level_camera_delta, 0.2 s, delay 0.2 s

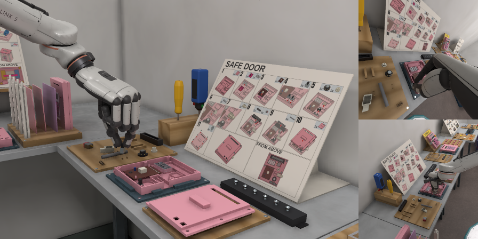R -142 287 913, 6 100 -2, 96 -6 -28, 0, tips 22 54 176, 23 78 178, 9 62 97, -14 59 86, -31 57 78. Base. Camera 362, 0 25 97, 100 -1 0

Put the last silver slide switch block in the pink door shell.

R523501438501447499501t500503499i500496498m500500501r500500500l501500500 B500500500
